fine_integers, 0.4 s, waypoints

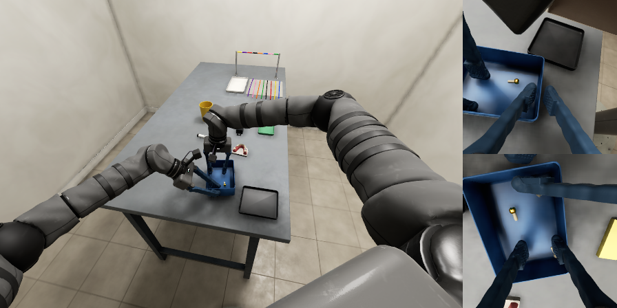R 602 -179 31, 2 6 -100, 36 93 6, 40. L 499 -137 44, -26 -67 -69, -93 36 0, 13. Camera 96 -32 630, 66 -28 -70, -39 -92 0
60176,-17908,3146,5711,30785,948,3996,49899,-13721,4389,13705,-19894,5794,1251

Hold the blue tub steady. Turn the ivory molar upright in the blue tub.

60126,-17892,2967,5714,30753,968,3997,49884,-13690,4281,13706,-19894,5797,0
